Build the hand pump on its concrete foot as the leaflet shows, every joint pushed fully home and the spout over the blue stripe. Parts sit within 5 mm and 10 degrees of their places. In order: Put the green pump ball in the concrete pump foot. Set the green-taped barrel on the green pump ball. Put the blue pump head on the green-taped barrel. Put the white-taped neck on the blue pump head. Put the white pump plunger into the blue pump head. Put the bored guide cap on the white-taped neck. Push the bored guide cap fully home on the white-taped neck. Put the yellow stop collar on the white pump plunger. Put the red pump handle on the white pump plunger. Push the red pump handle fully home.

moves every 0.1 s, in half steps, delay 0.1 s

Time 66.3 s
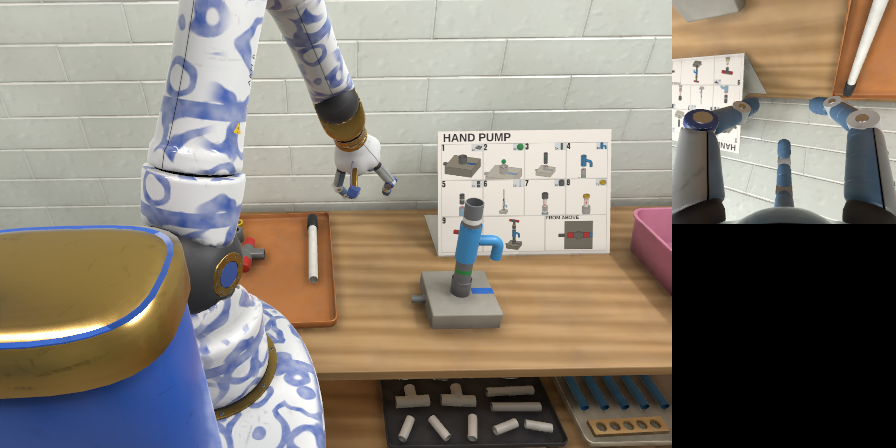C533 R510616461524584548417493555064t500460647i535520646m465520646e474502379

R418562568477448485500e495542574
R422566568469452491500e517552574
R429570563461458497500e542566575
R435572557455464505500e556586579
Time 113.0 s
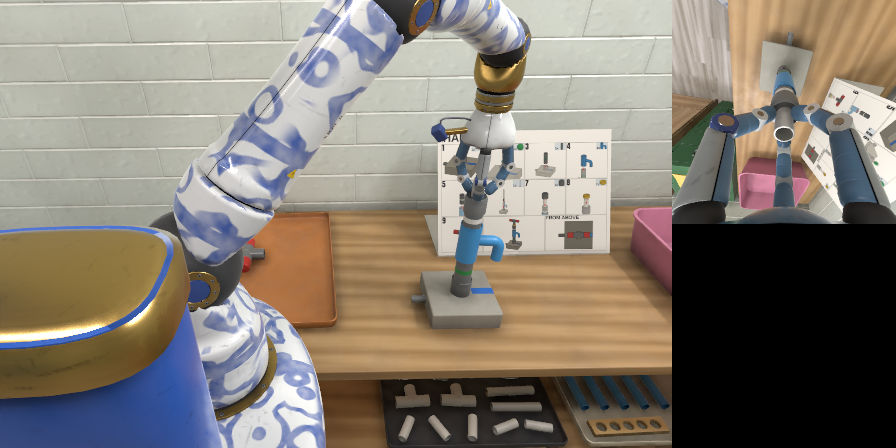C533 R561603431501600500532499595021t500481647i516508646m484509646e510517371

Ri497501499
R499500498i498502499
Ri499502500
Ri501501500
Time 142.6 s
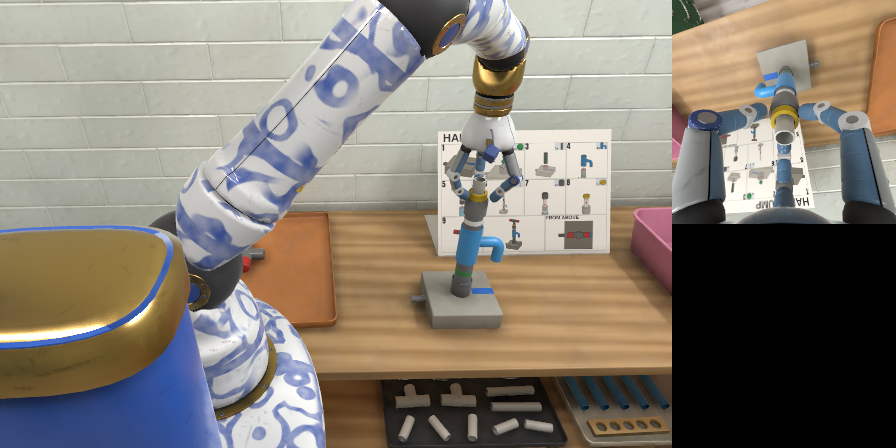C533 R561603430503600503427500568042t500469642i524515644m476514644e515519363

Rt500496503i513507502m487507502
Rt500501503i509504503m490504503
Rm496502502
hold
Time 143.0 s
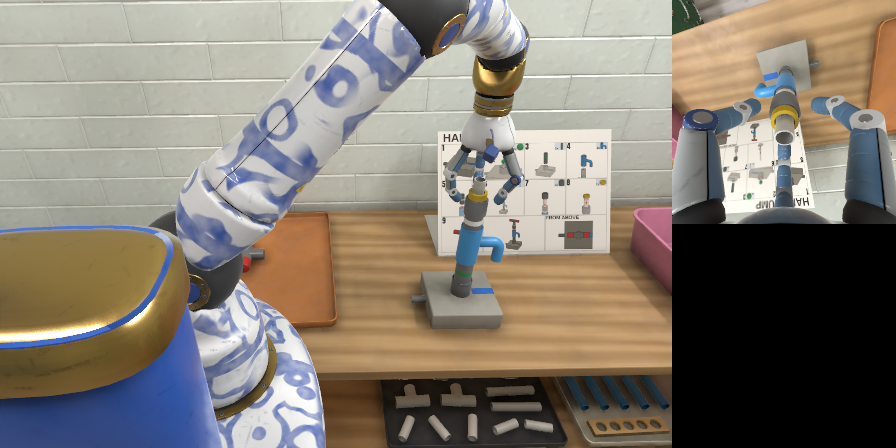C533 R561603430503600503427500568066t500463646i538522647m463522647e515519363

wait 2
R498480501
R496458502e492492493
R479438508504498498500
R459434516506496495500
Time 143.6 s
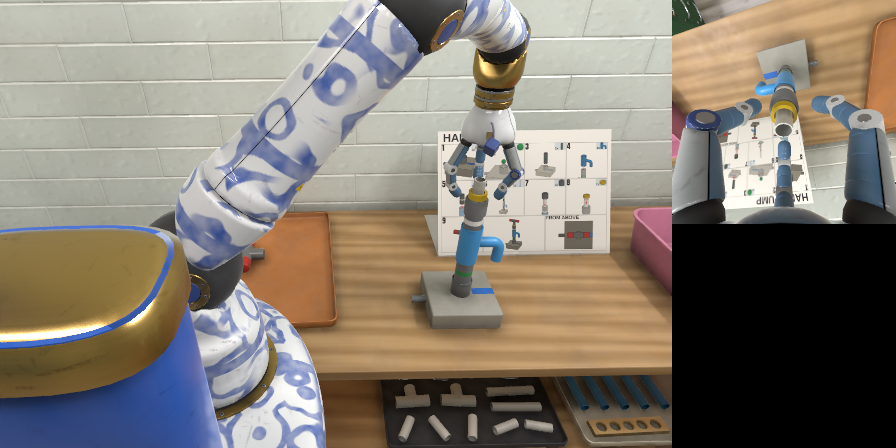C533 R560599430503600503427500568066t500463646i538522647m463522647e514518363

R426456531512494487500
R397486540519490479500
R387506543524488477500
R384514545528484479500
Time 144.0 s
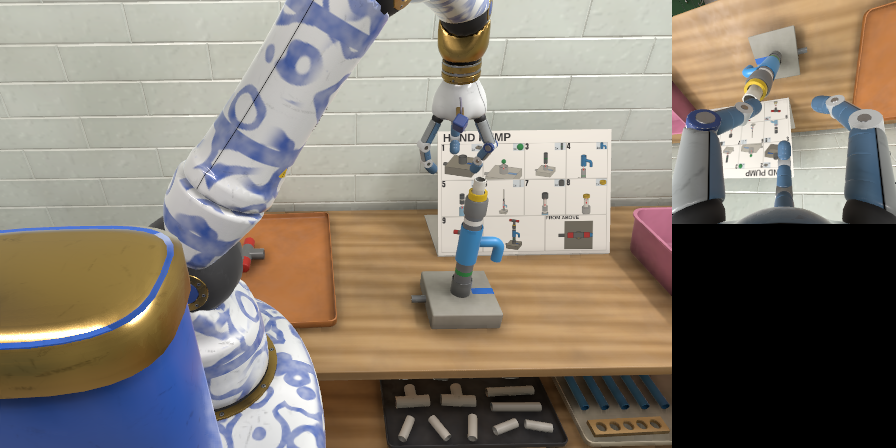C533 R543591437514598514423502564066t500463646i538522647m463522647e496504359

R386522544529482483500
R389528542527480487500
R389532542524478490500e453484504
R391536546521478494500
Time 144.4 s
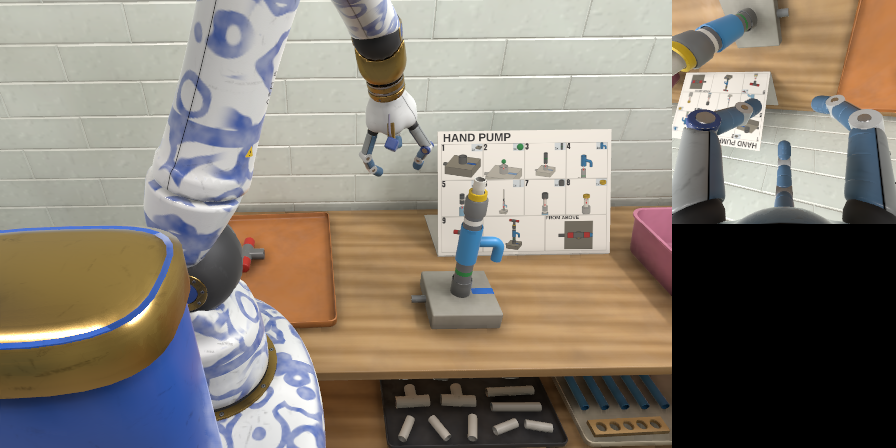C533 R519596447523591535416500554066t500463646i538522647m463522647e481498358

R395538544516476496500
R393542545513474498500
R393546545507474501500
R395550546501474502500
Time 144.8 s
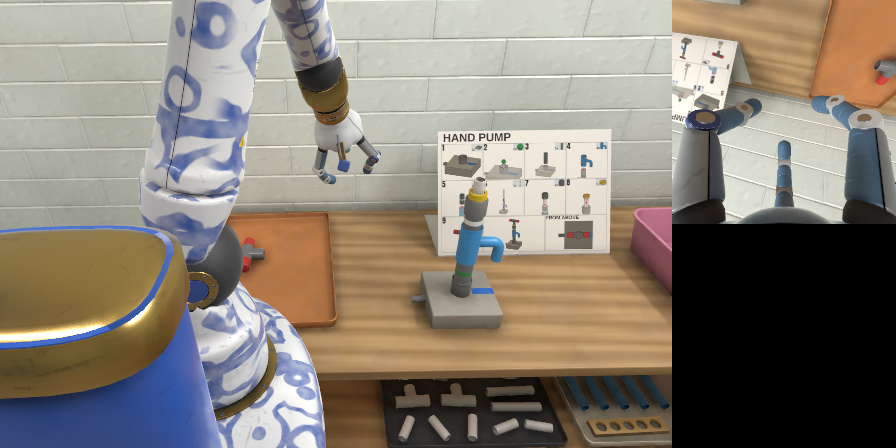C533 R500603455519586547408498540066t500463646i538522647m463522647e478498363

R397554545493474504500
R401556543488476504500
R401560543482476505500
R404564541478478505500e539556590
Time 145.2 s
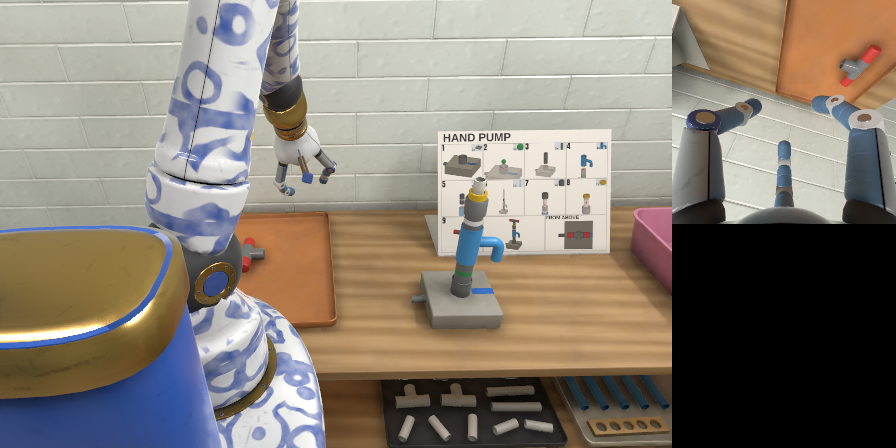C533 R477614464509588547403497523066t500463646i538522647m463522647e478502377

R409568541471480505500e539572599
R411572540467482505500e525588608
R412580540463482503500e507600613
R420584536462484501500e489610611
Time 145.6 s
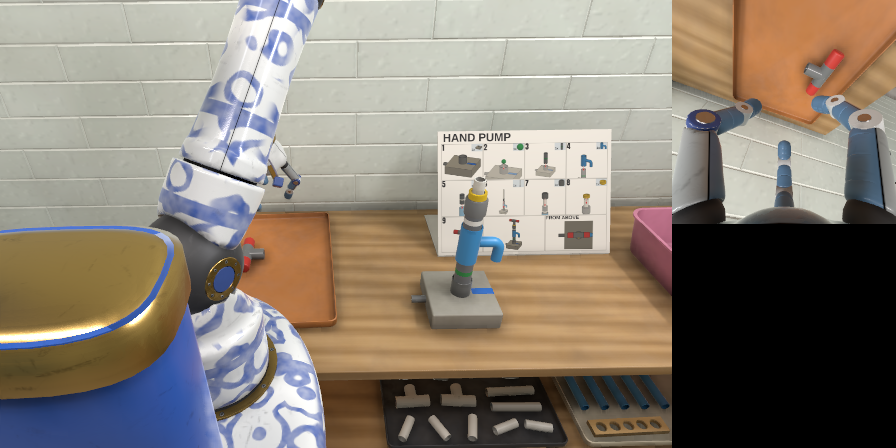C533 R455631473500597525400498507066t500463646i538522647m463522647e485522404

R430588531466488499500e473610598
R445584523472492498500e465602578
R465562515484494499500
R480540510493496499500
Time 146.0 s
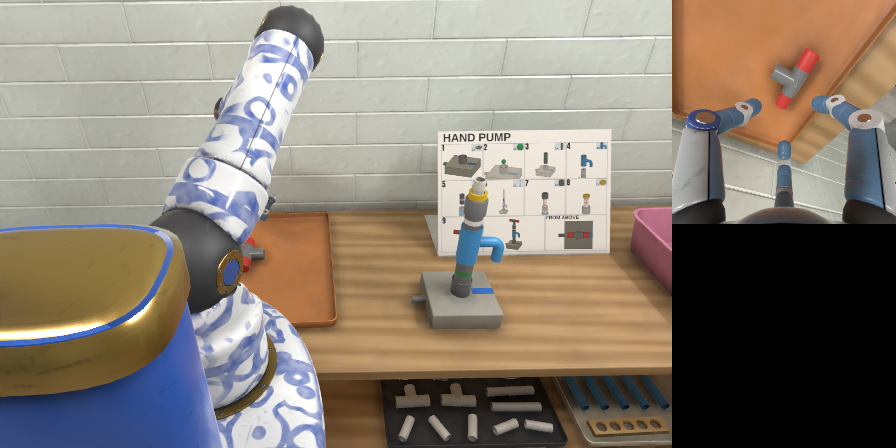C533 R443647478499600503400499500066t500463646i538522647m463522647e480540419

R493518504
hold
hold
R500512500
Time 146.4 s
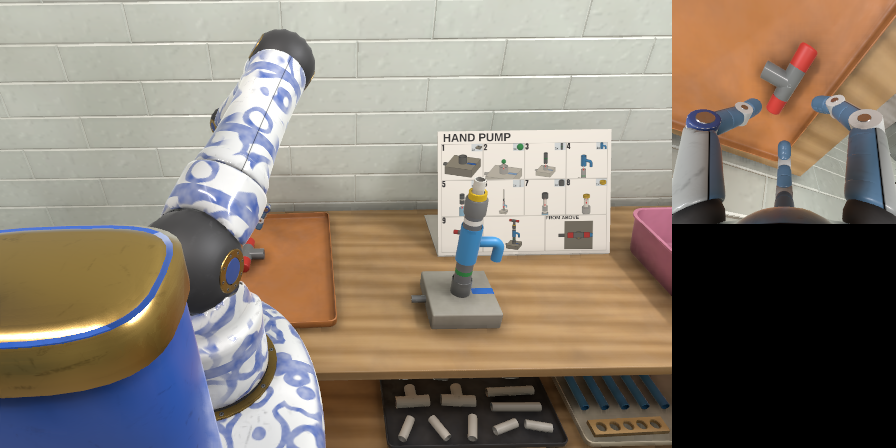C533 R440652479500600499400500498066t500463646i538522647m463522647e478546422

R498526501502498499500
R498542501
R498550501500498500500
R500554500
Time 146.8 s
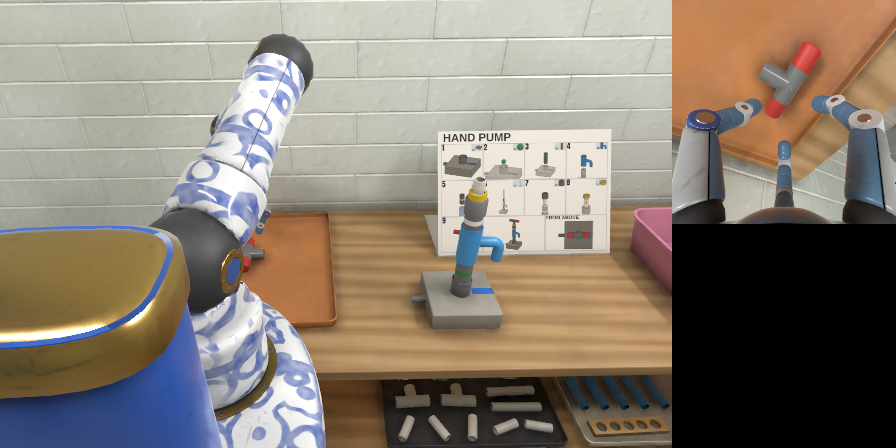C533 R440657479500600500400500497066t500463646i538522647m463522647e477548423

R500546500
R499532498
R500520500
R500508500
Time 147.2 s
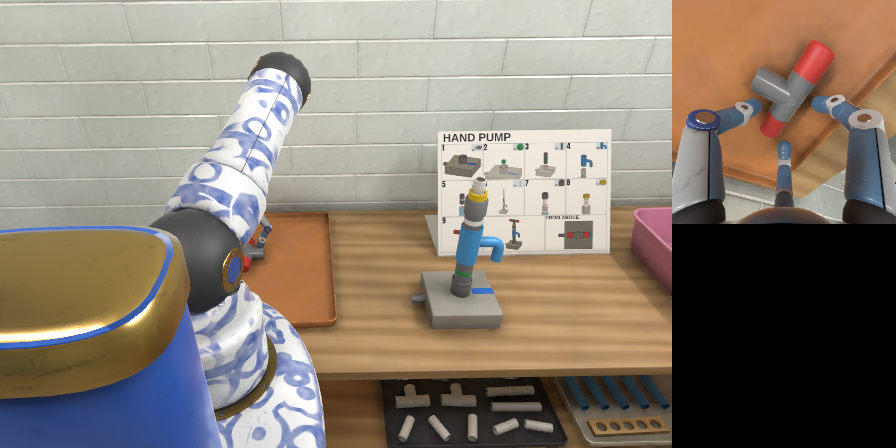C533 R440667479500600499400500497066t500463646i538522647m463522647e476555426

hold
hold
hold
Rt500516501i488493500m512492500
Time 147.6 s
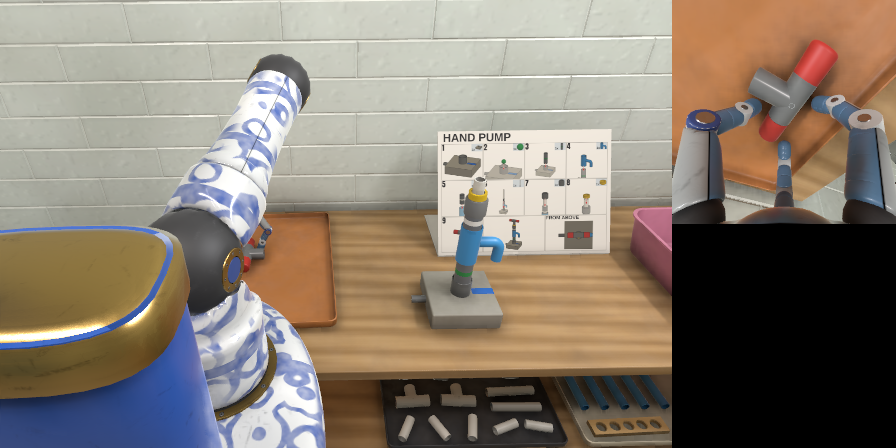C533 R440668479500600499400500497066t500463646i538522647m463522647e476555426

hold
Rt500515500i488493500m512493500
Rt500508499m507496500
Rt500510497i492495499m509494499
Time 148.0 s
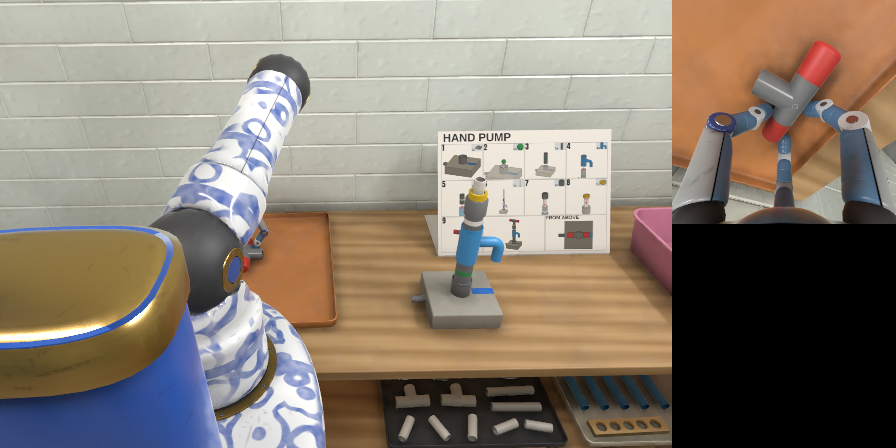C533 R440668479500600499400500497040t500477648i526516647m474516648e476555426

Rt500513495i490492497m511491497
Rt500515494i488489496m512488495
Rt500517492i489487495m510487494
Rt500519491i490485494m509486493
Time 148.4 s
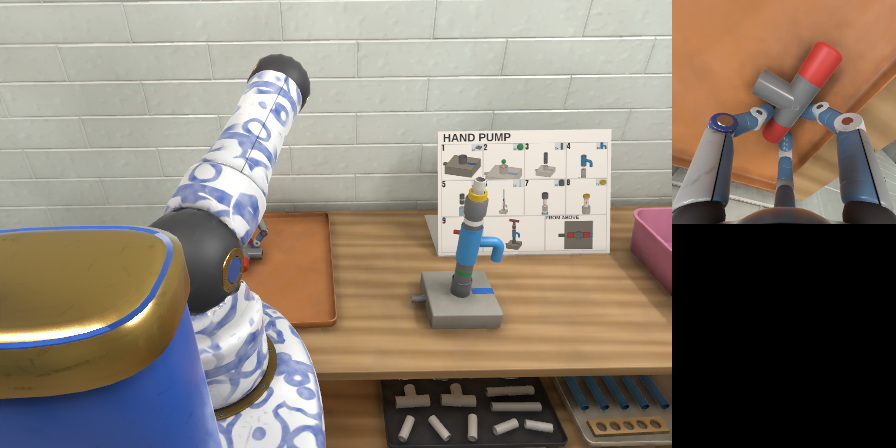C533 R440668479500600499400500497034t500478648i522515647m478515647e476555426

Rt500520490i491484494m506485494
hold
hold
R502480499
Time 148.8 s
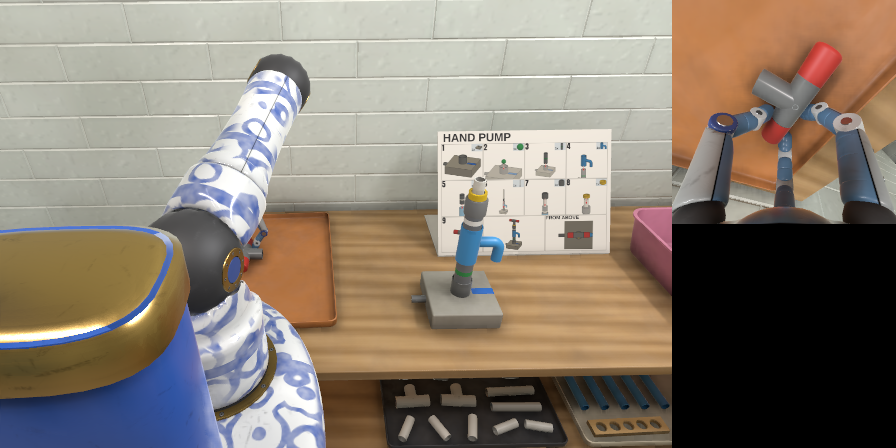C533 R440668479500600499400500497033t500478647i522515647m478514646e476555426

R504454498503502501500
R515418495507506501500e524438472
R529394490509510500500
R542382486512514501500
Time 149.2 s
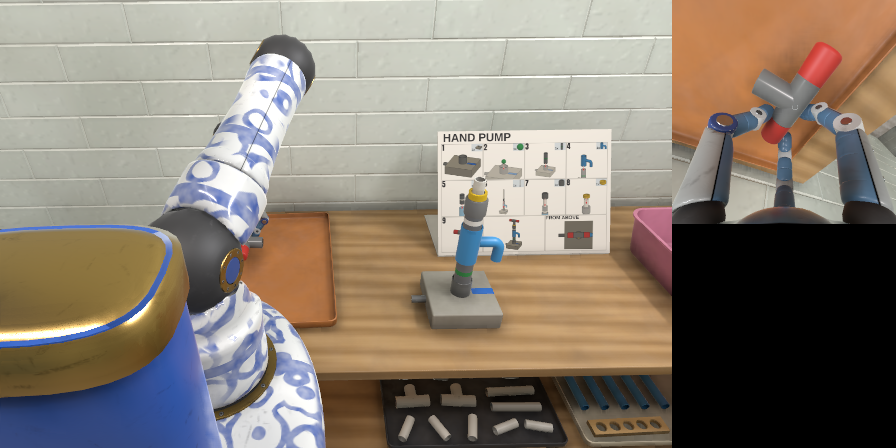C533 R442656479500600503400500500033t500478647i521515647m478514646e478548423

R551382481514516502500
R561386478517518503500
R566394476520522504500
R573396472522526504500
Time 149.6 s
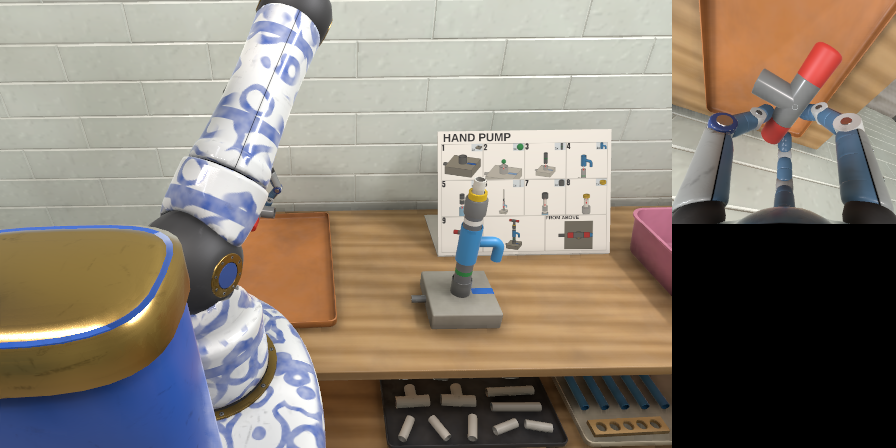C533 R455629475499598518401497514033t500478647i521515647m478514646e486522403

R579402469526528507500
R585406469530530510500e511428380
R588412465533532512500e503438377
R590418461535534516500
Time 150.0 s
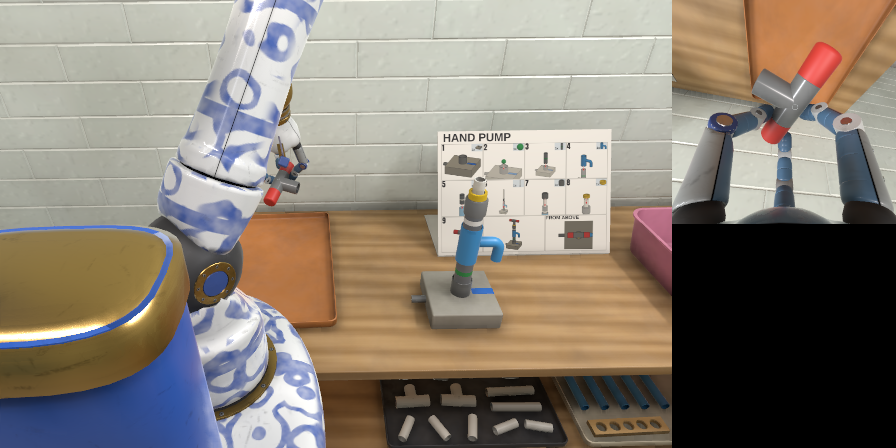C533 R472609468499592539407485533033t500478647i521515647m478514646e487506378

R594422460536534518500
R594432460538534521500e501476390
R590444461537532524500e520492398
R592450460538530526500
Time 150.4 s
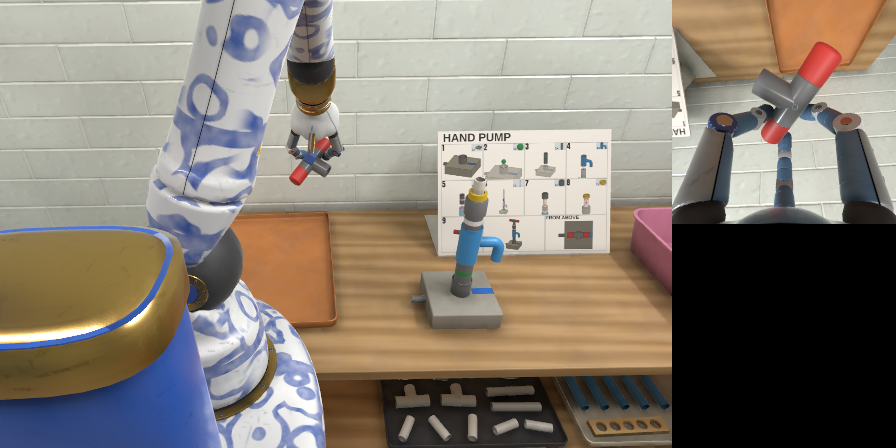C533 R491594461499578562421461548033t500478647i521514647m478514646e487500354

R599448457542530530500
R606450453546530533500
R607454451547528537500
R606464453546524537500
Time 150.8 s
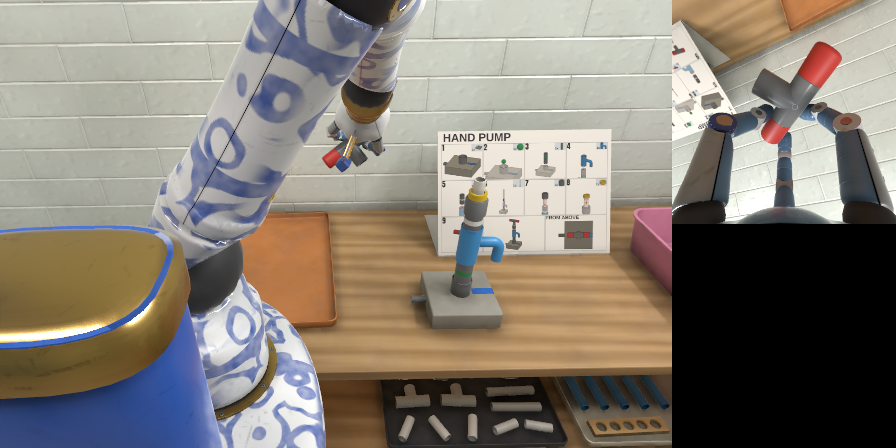C533 R513584452499555583444430546033t500478647i521514647m478514646e506512327

R611470453545520540500
R613478452542516539500
R616484451542514539500
R617494452539510537500
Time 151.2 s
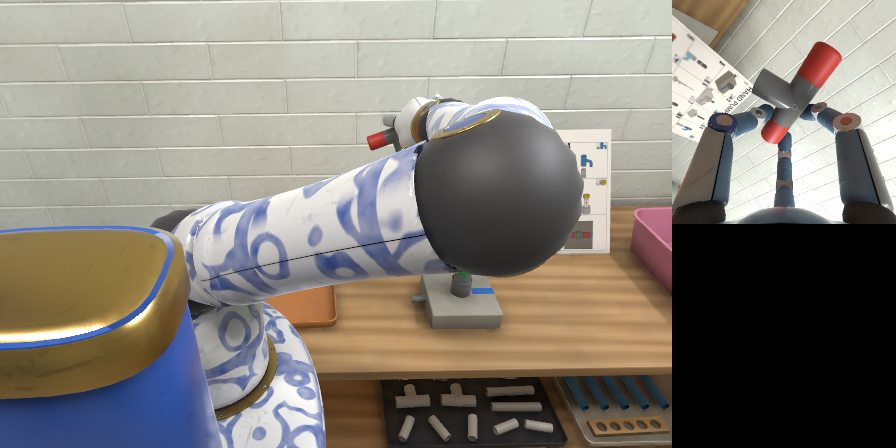C533 R537577442498527596473407526033t500478647i521514647m478514646e522547303

R618504454535508534500
R611514458528504529500
R601522460523504524500e504624494
R577524470518502518500e501588502
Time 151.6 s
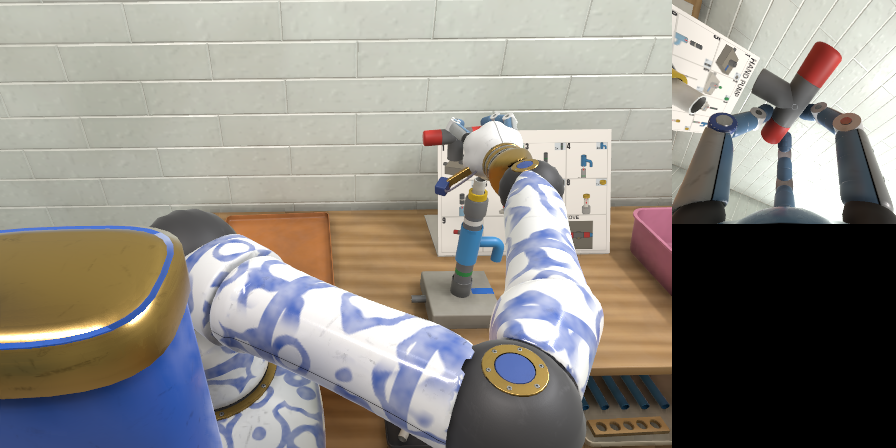C533 R558578434498508600493401508033t500478647i521514647m478514646e526574297

R547522483512502510500
R523512493
R507502496501500502500
hold
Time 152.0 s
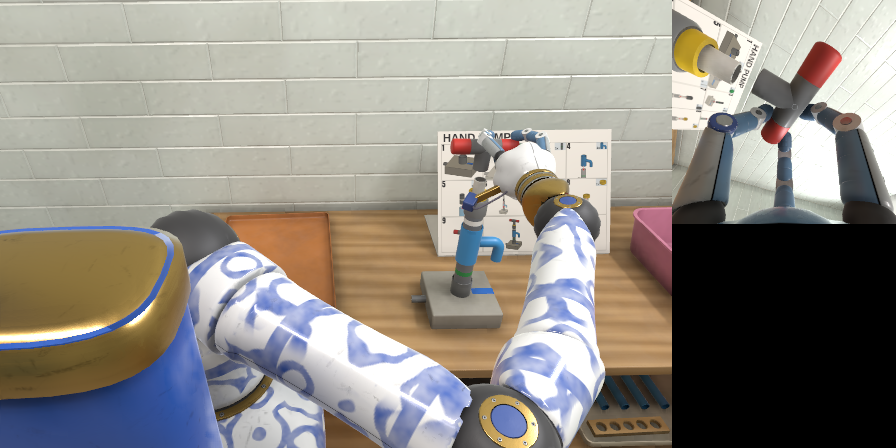C533 R567582430499501600500400501033t500478647i521514647m478514646e526587298

hold
R500504500497500499500
R502508499495498498500
R502510499493494499500
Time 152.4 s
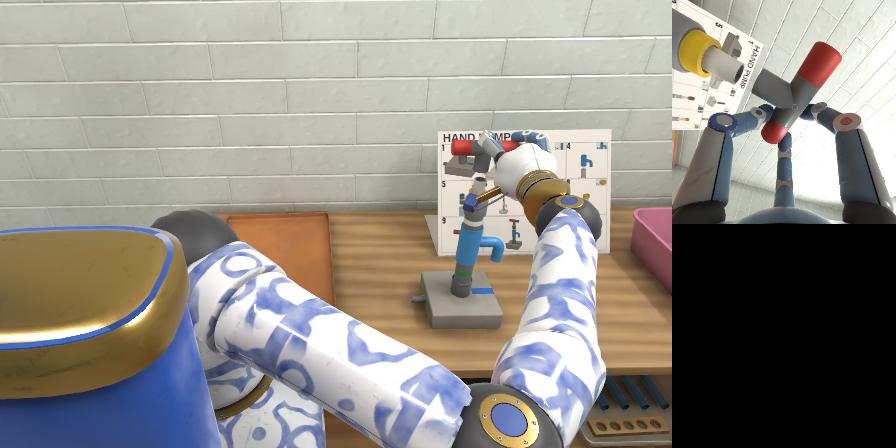C533 R567583430498502600500400502033t500478647i521514647m478514646e526586298

R502510499491494500500
hold
R500502500
hold
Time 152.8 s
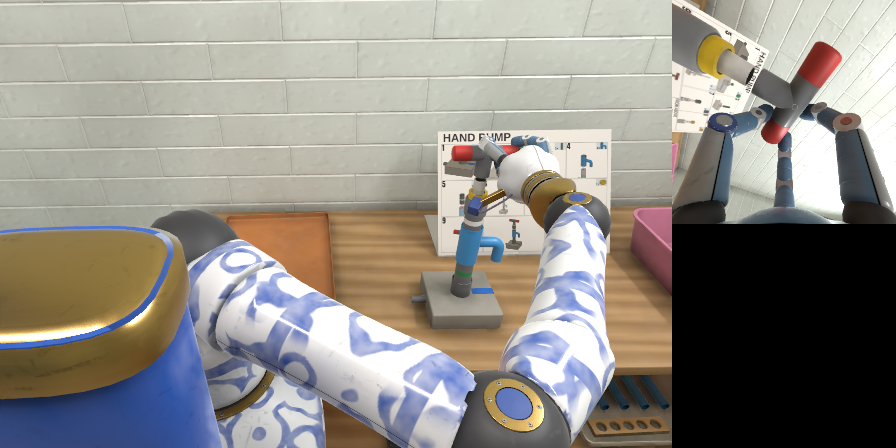C533 R568584430495506600500400506033t500478647i521514647m478514646e527584299

hold
R500504500
R498508501499500498500
R498516501
R500522500
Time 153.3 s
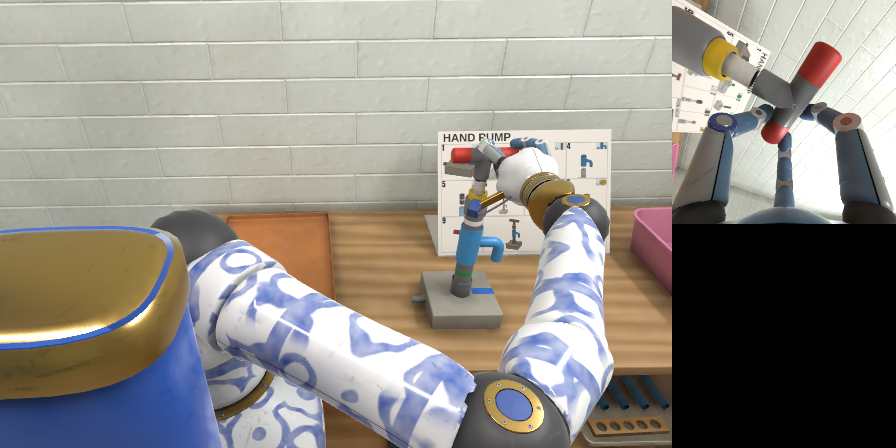C533 R567586430496507600499400507033t500478647i521514647m478514646e527585299

R500520500
R500516500t500504499i504496499m499499500
R500508500t500506499i506495499m498499501
Rt500509498i507493499m498497501
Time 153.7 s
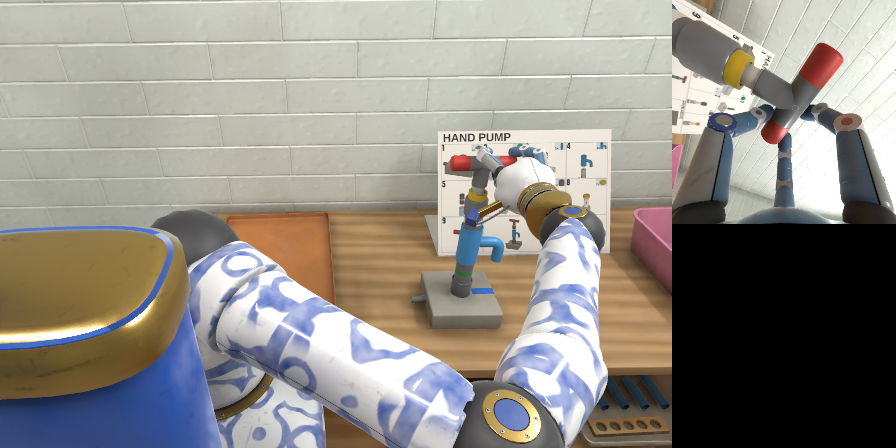C533 R568589430496507600499400507035t500478648i523515646m477515647e526587299

Rt500512496i506491499m498495501
Rt500514494i505489499m498492500
Rt500498498i513500500m489502501
Rt500485499i515503500m486505500
